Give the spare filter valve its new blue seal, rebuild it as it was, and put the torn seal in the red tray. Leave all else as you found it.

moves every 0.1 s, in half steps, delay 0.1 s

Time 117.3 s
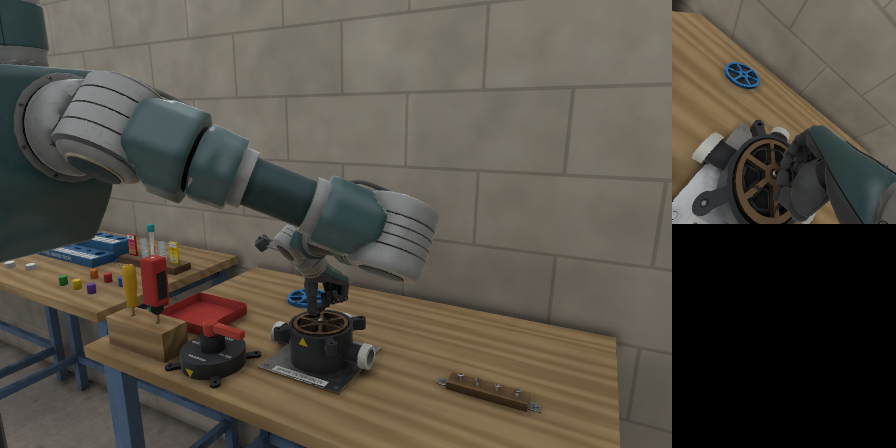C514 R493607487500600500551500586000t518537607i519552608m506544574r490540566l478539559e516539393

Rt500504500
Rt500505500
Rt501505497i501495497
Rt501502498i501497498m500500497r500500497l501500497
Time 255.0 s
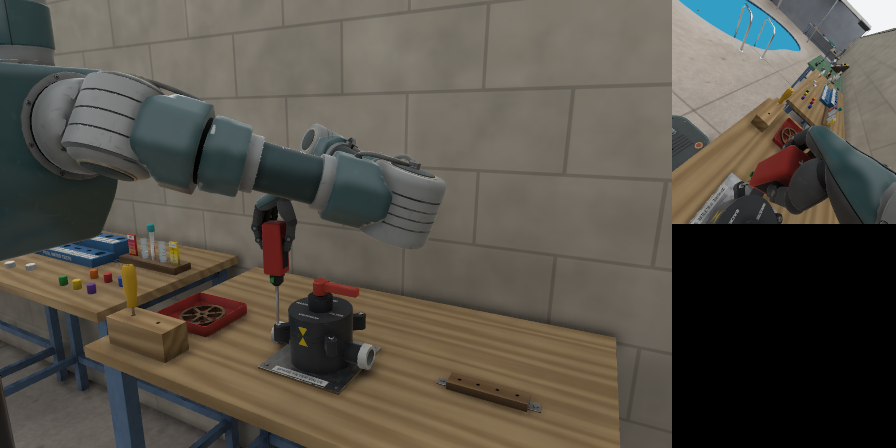C514 R470565483500600501408500539037t517521625i520572625m504573626r487565622l472568609e519529400

R493490464501530498500t503547479i499471490m501481493r501498500l500498500
R493506457500536500500
R494516459500536500500
R493542468500534500500
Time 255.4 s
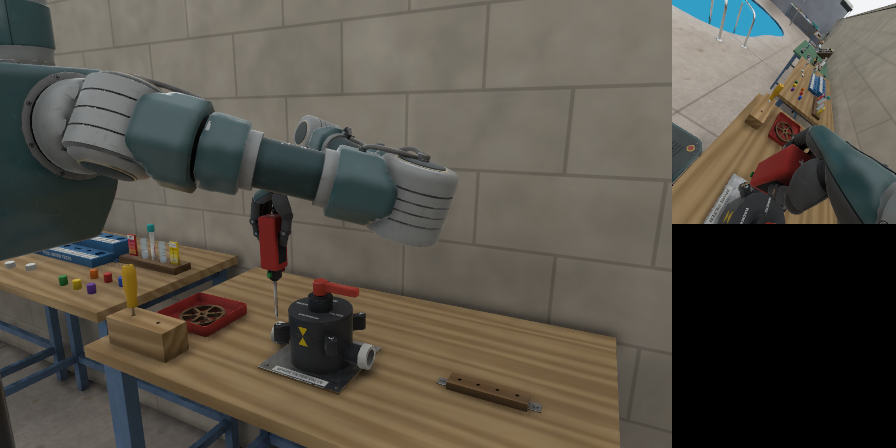C514 R469562476501600501418500557036t516522624i520572626m504573626r488564622l472566609e521526391

R493566480501532498500
R494582490501530498500
R496584495501524498500e494520475
R497572498502518501500t502546479e493518484
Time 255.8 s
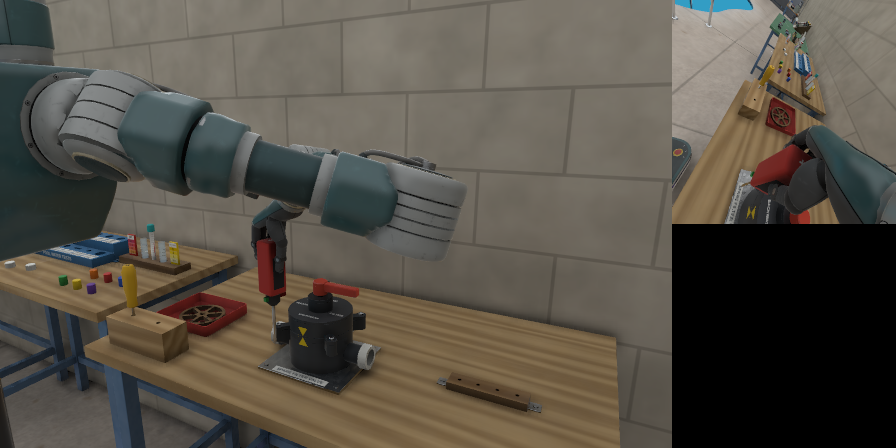C514 R469575472502600501434500575036t516522624i519572626m504573626r488563622l472566609e520529381

R497554501502514501500e495514488
R506528506
R513506513
R519496516
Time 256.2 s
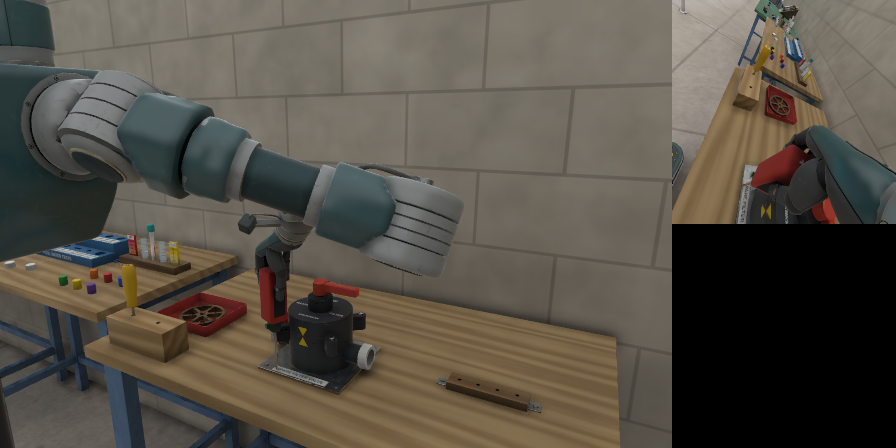C514 R470587472502600502442499581036t515522624i519572626m504573626r488564622l472566609e519532379

R519496516
R520498514
R520498514
R513496510
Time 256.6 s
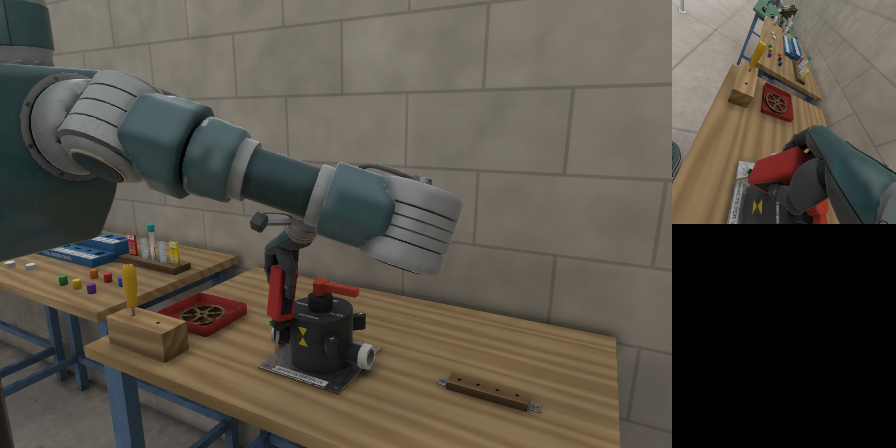C514 R474587475501600502441499581036t515522624i519572625m504573626r488564622l472566609e519532381

R501494503
R483496490
R467496478
R466496475
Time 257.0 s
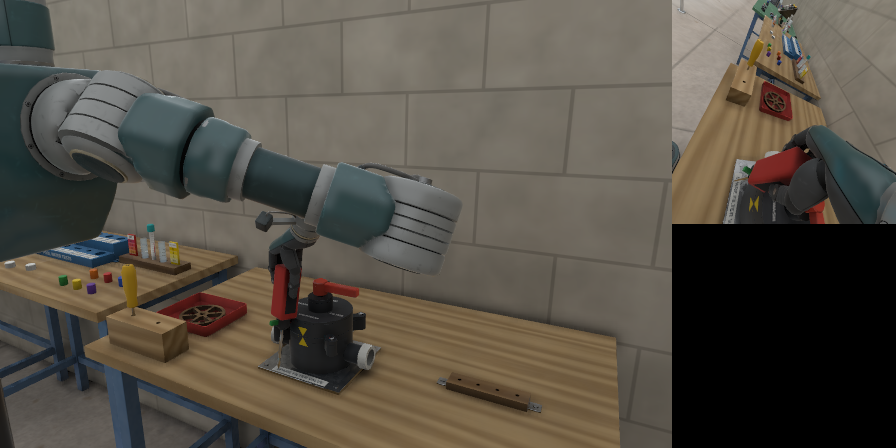C514 R474587476501600502442499581036t515522624i519572626m504573626r488564622l472566609e519532381

R472498481
R483498490
hold
hold
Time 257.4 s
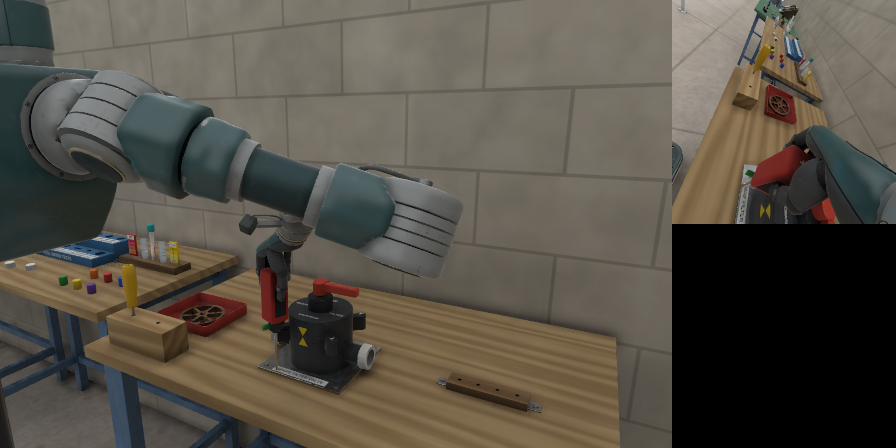C514 R469587472502600502442499581036t514522624i519572626m504573626r488564622l472566609e519532379

hold
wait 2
R495496497
hold
hold
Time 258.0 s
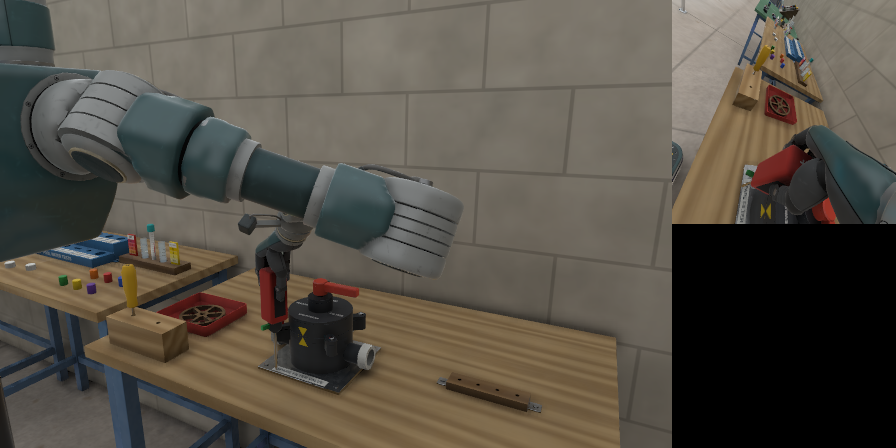C514 R469587472502600502442499581036t514522624i519572626m504573626r488564622l472566609e519532379

R496496500
hold
R493496500t502543482i501472491
R478490506501498498500t501536487i501476493m501482494
R457482514501496498500t500532489i500479494m501484494
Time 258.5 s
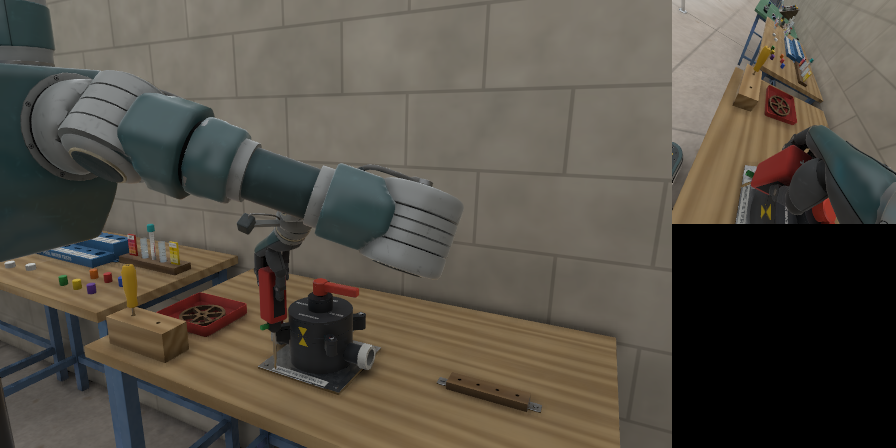C514 R468587472502600502442499581036t513522624i521571626m504574626r488564622l472566609e519532379

R432476525500492500500t501529491i499481495m500484495
R415470531500488500500t502527492i499482495m500485495
R406466533500486500500t502526493i500484496m500486495
R406466533500486500500t502525493i500485496e481518591
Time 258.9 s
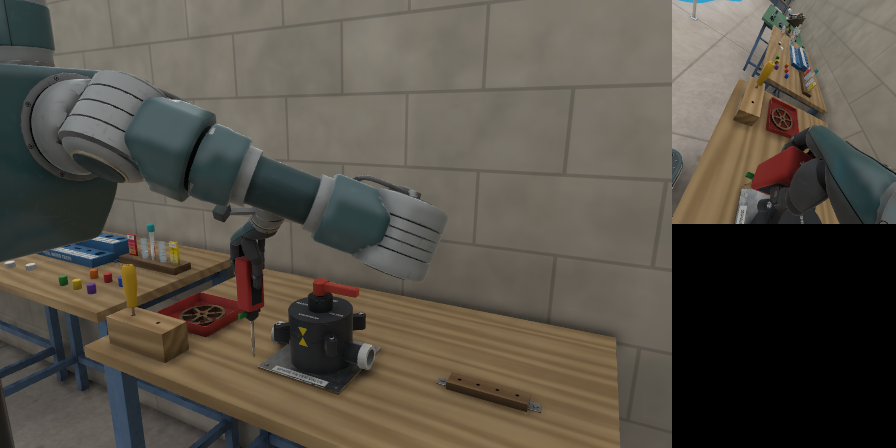C514 R454582478502600502436499577037t512520624i520571626m504573626r488564622l472566609e517537391

R405466532500486500500t503525494m500487496e477514595
R405466532502486501500t503524494e468510597
R404466534502486501500i500486496e461510598
R405464535502486501500i500487497m501488496
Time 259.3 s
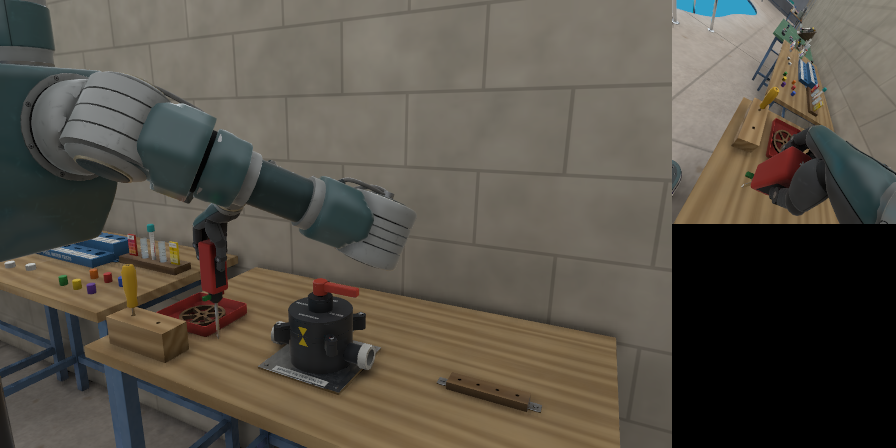C514 R434575485501600503428499570037t513519625i521570625m503572626r488564622l472566609e512541412

R405464535502488501500t502524494
R405466532503488499500
R405468532501486498500
R409468532500486500500
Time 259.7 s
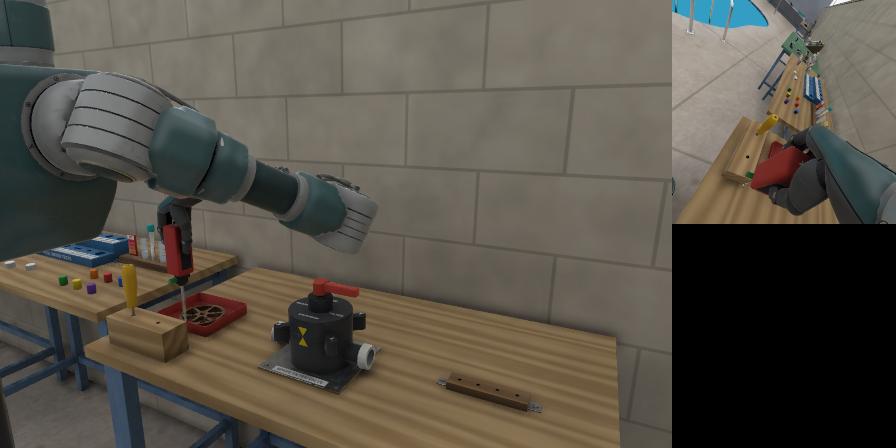C514 R414568493501600504422499563037t514519625i521570626m504572626r488564622l472566609e501542433

R421474528502490501500
R437484521502492501500
R463506511
R485522503500498500500
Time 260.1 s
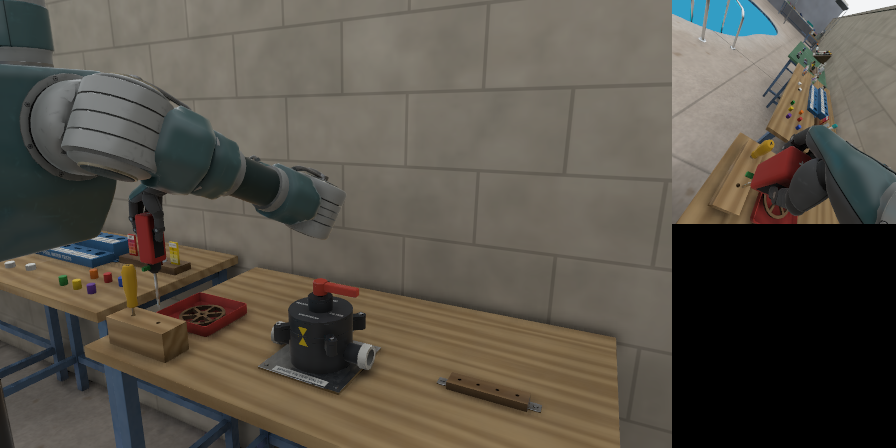C514 R398564499501600504417498556037t514519624i521570626m504572626r488564622l472566609e489540447

R497520498t503523495
hold
hold
hold
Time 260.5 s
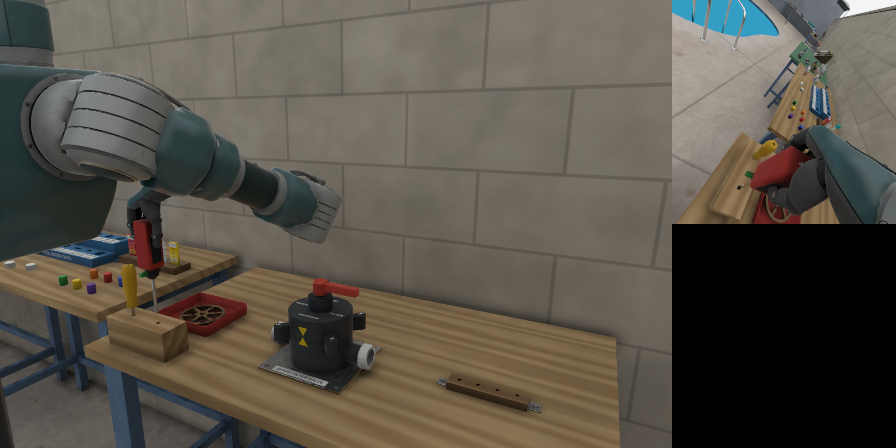C514 R398568499501600504417498556037t515519625i521570626m504572625r488564622l472566609e487542447

R498502499
R498508499
R498512499
R498510499
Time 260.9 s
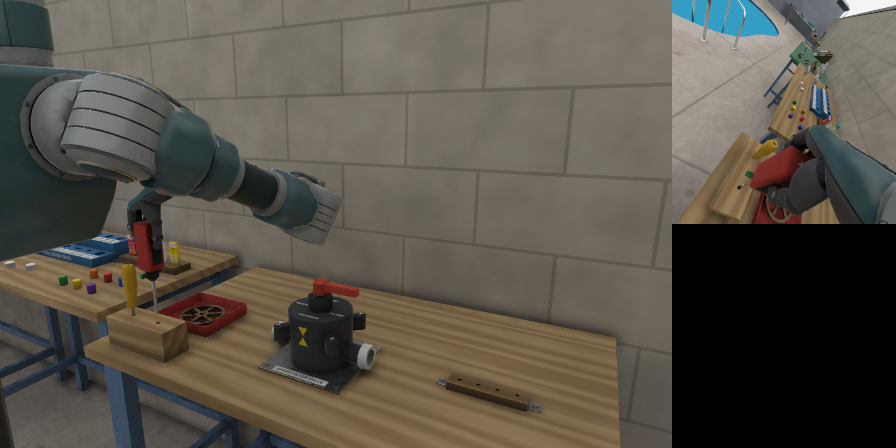C514 R398569499501600504417498556037t515519625i521570626m504572625r488564622l472566609e487542447

R498512499
R498512499
R498514499
R498512499
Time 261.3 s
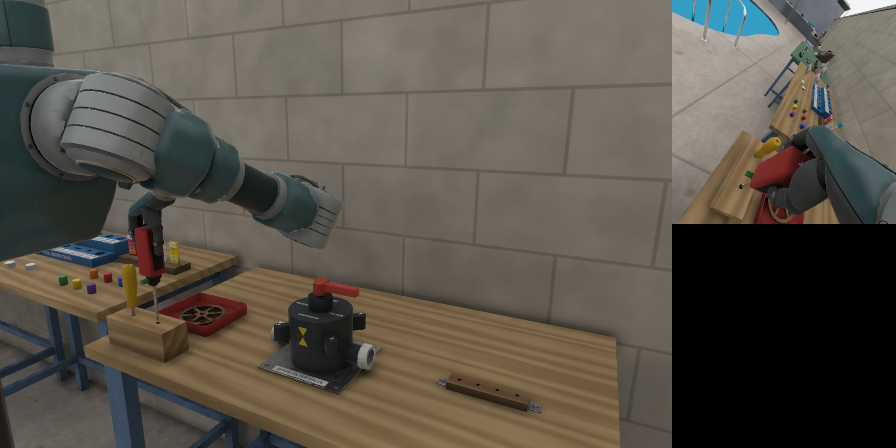C514 R398572499501600504417498556037t515519625i521570626m504572625r488564622l472566609e487544446

R497508498
hold
hold
hold
R498516499
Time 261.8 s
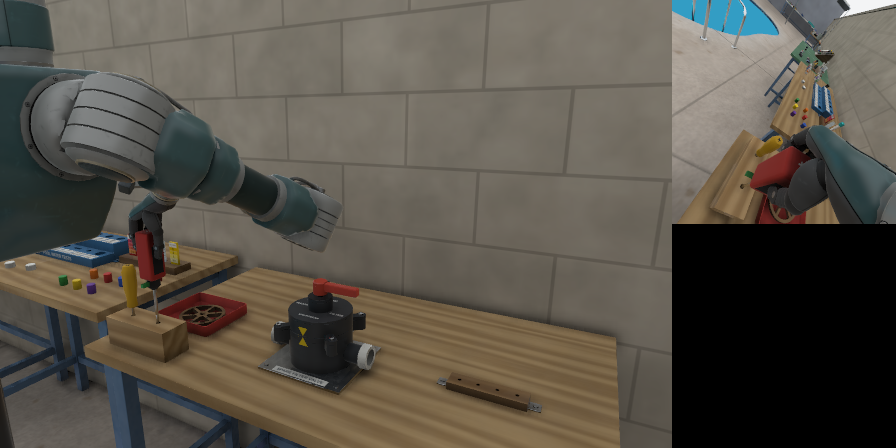C514 R398574499501600504417498556037t515519625i521570626m504572625r488564622l472566609e487545445

R498536499
R497550498
R497550498
R497542498
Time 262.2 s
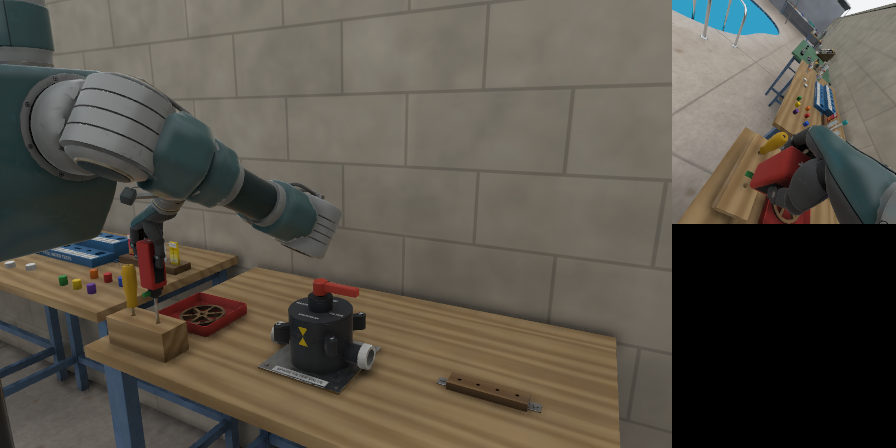C514 R398581499501600504417499556037t515519625i521570626m504572625r488564622l472566609e487548443

R498534499t501519497i499490498m500492498
R497518501t500506499i500497499m500497499
Rt500499500i500501500m500501500r500501500l500501500
Rt500499500i500501500m500501500r500502500l500502500
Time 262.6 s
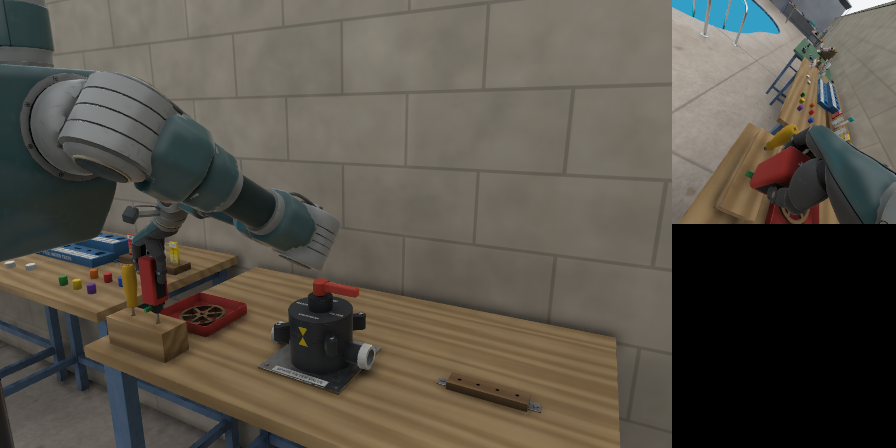C514 R398589499501600504417499556038t515518625i521570626m504572626r488564622l472566609e486552441

Rt500499500i500502500m500502500r500503500l500503500
Rt500498500i500502500m500502500r500503500l500503500
Rt500496500i500506500m500505500r500507500l500507500
Rt500492500i500511500m500510500r500516500l500517500
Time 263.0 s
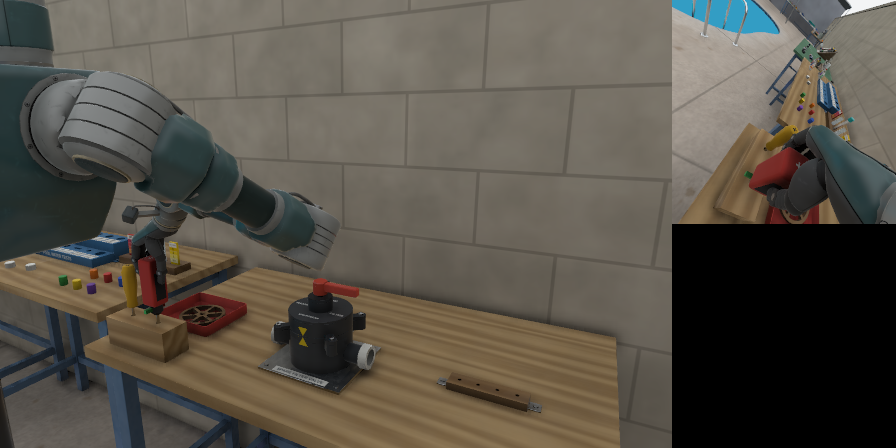C514 R398588499501600504417498556043t515516625i521573626m504574626r488566622l472569609e486552441

Rt500492500i500512500m500511500r500515500
Rt500495499r500513500l501509500
hold
Rl501502500
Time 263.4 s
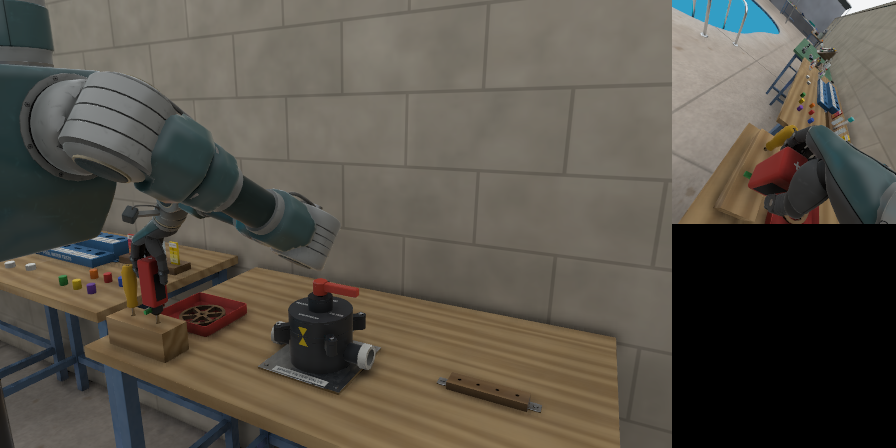C514 R398588499501600504417498556063t515508625i521585626m504586626r488583622l472586609e486552441

R498496499l500503500
R498478499
R498456499
R497432498
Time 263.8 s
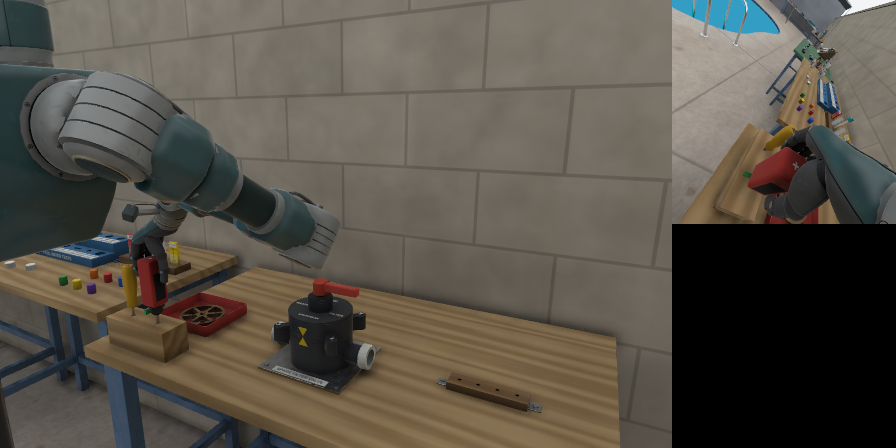C514 R398586499501600504417499556064t515507624i521586626m504586626r488587622l472589609e487551441

R496416495
R486420480e504458525
R477432464
R474442457
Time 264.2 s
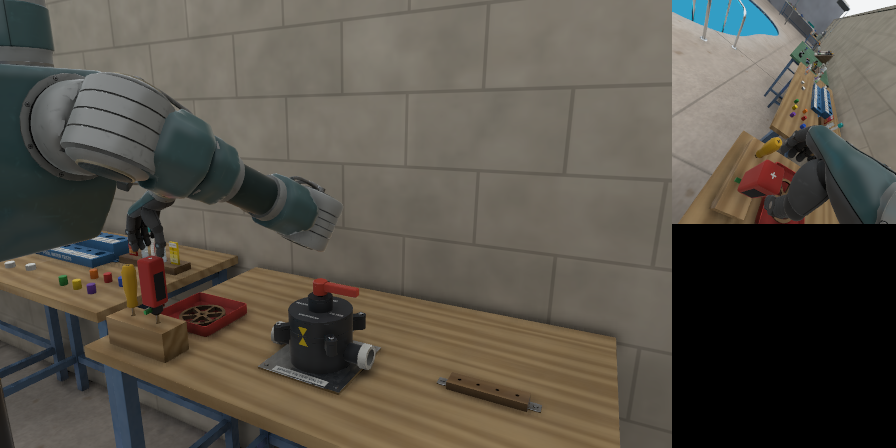C514 R397571498500600504417498556064t515507624i521586626m504586626r488587622l472589609e487543446

R476448462
R481460470
R486472480
R493486489
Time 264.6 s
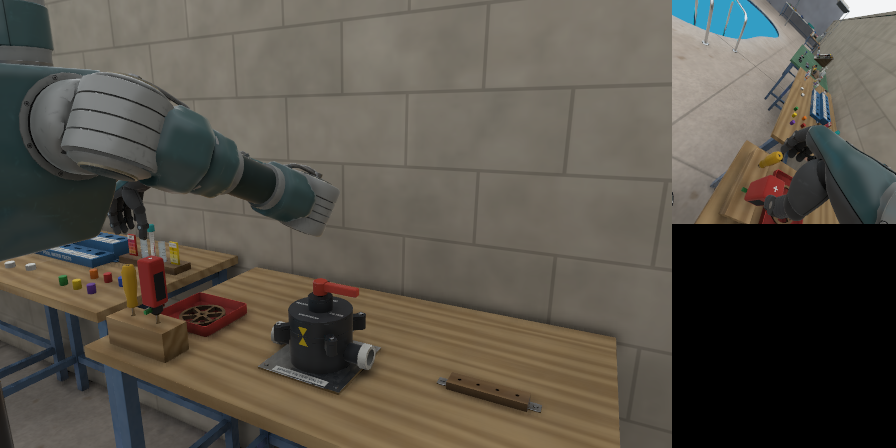C514 R393559490500600504417498556064t515507624i521586626m504586626r488587622l472589609e486539450

hold
R497500498
hold
hold
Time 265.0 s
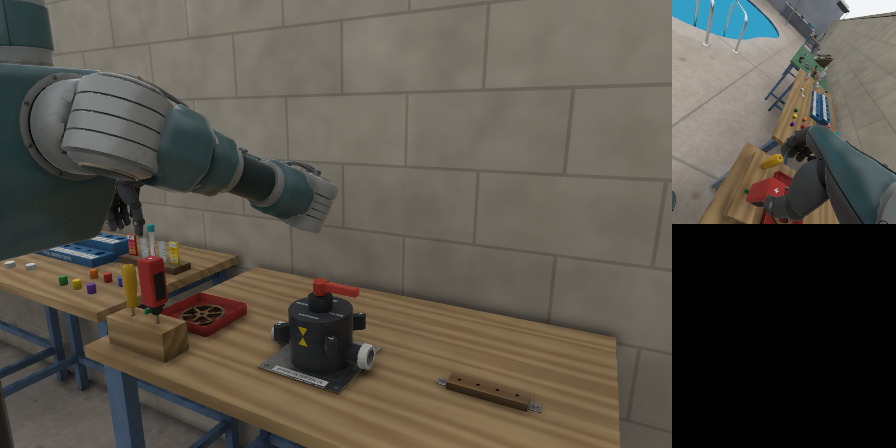C514 R392558489500600504417498556064t515507624i521586626m504586626r488587622l472589609e486538451

hold
hold
hold
hold
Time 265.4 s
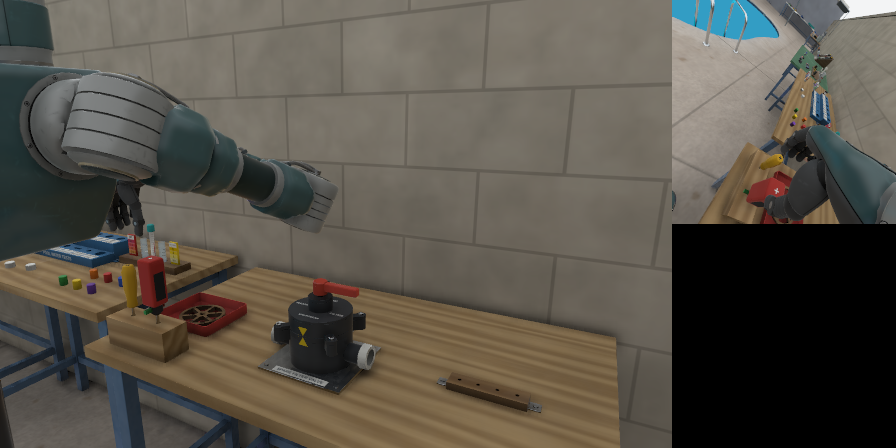C514 R392558489500600504417498556064t515507624i521586626m504586626r488587622l472589609e486538451

hold
hold
hold
hold
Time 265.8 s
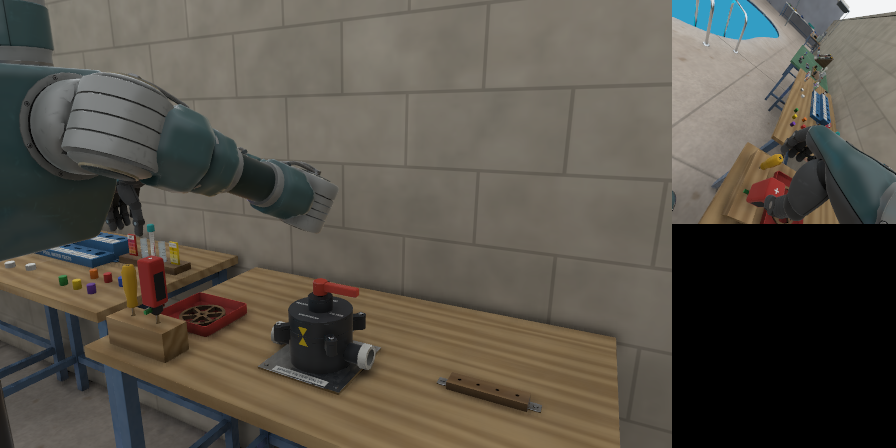C514 R392558489500600504417498556064t515507624i521586626m504586626r488587622l472589609e486538451

done
